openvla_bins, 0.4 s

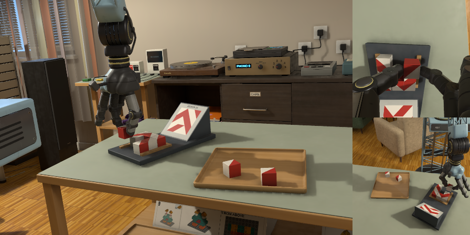R -151 25 1138, 6 96 27, -66 -17 74, 28, tips 0 -26 176, 30 107 171, 0 25 178, -30 109 170. Camera 380, -9 -97 -25

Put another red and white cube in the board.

129 131 129 128 127 127 22 128 128 128 128 128 128 128 128 128 128 128 128
